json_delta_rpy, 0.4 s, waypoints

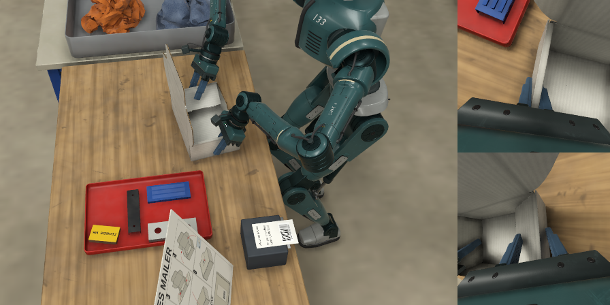R 496 -25 864, 45 35 -82, 25 -93 -26, 48. L 460 207 826, 49 6 -87, 12 -99 0, 9. Base. Camera 626 1286 2112, -12 -63 -77, -98 18 0

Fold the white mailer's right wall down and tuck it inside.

{"right": {"position": {"x": -2.6, "y": -8.5, "z": -26.8}, "rotation": {"roll": -14.1, "pitch": -1.9, "yaw": -7.9}}, "left": {"position": {"x": 0.4, "y": 0.7, "z": -11.0}, "rotation": {"roll": -0.1, "pitch": -0.3, "yaw": -0.2}, "grip": 0.00}, "base": {"forward": 0.1, "left": -0.2, "turn_left": 0.0}}
